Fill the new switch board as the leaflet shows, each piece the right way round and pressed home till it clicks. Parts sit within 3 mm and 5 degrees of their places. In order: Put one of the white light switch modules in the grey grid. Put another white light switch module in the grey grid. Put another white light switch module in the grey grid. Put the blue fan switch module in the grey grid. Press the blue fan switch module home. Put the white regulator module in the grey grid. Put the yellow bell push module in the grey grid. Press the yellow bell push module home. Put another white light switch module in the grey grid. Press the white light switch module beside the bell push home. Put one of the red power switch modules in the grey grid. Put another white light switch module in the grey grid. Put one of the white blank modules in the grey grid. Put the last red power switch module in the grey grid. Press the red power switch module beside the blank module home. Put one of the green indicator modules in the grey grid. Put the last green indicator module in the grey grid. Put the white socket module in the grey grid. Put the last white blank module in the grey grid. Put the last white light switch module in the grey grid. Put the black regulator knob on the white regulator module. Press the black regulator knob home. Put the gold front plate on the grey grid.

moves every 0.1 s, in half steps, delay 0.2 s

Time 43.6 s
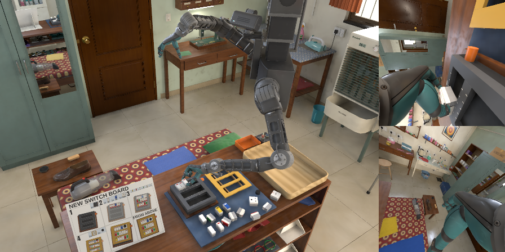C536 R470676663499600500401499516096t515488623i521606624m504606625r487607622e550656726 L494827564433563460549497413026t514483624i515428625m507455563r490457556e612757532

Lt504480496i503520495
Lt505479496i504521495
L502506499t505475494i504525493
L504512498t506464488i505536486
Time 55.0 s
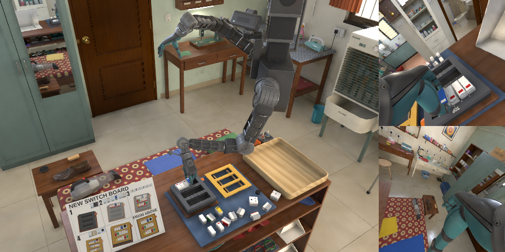C536 R470676663499600500401499516096t515488623i521606624m504606625r487607622e550656726 L497826564498600499453500588025t514481624i514427625m507455563r490457555e577780590

L500522500t504462487i501538485
L498524501t504462487
L506524504
L507518506501500497500
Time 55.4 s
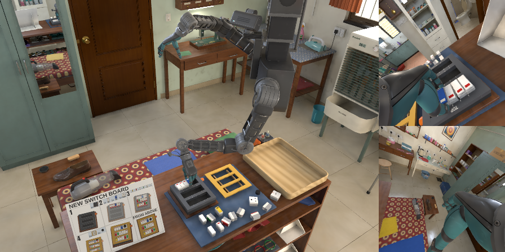C536 R470676663499600500401499516096t515488623i521606624m504606625r487607622e550656727 L496828564498600499450500587024t511480624i517427625m507455563r490457556e576779591

hold
L506510504502502499500
L504504503
L503502501
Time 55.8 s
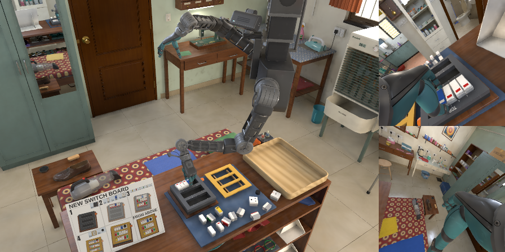C536 R470676663499600500401499516096t515488623i521606624m504606625r487607622e550656727 L496829564498600498451501587024t510480624i515427625m507455563r490457556e576779591

hold
hold
Lt504470492i504529491
L501498502t501489498i501510498
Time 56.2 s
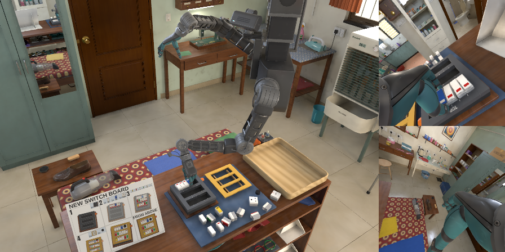C536 R470676663499600500401499516096t515488623i521606624m504606625r487607622e550656726 L497829564498600499452500588024t512480624i514427625m507455563r490457556e576779591

L501488502t500501500i500499500
L501476502t500503500i500497500
L496470506t500505500i500496500
L492474515t502511500i501489500m500501505r500502504
